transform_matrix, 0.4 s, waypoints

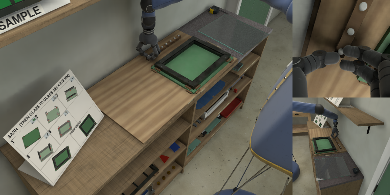R 894 -333 36, 0 0 -100, -98 -18 0, 2, tips 0 -14 158, 15 12 160, -15 8 159. Base. Camera 163 823 1124, 37 -58 -73, -84 -54 0
matrix: 0.181 -0.983 0.004 0.894 -0.983 -0.181 -0.004 -0.333 0.005 -0.003 -1.000 0.036; gripper: 0.002; thumb: 0.000 -0.014 0.158; index: 0.015 0.012 0.160; middle: -0.015 0.008 0.159
base: 0.000 0.000 0.000

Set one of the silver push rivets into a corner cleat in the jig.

matrix: 0.181 -0.983 0.004 0.894 -0.983 -0.181 -0.004 -0.334 0.004 -0.003 -1.000 0.053; gripper: 0.000; thumb: 0.000 -0.013 0.158; middle: -0.015 0.007 0.159
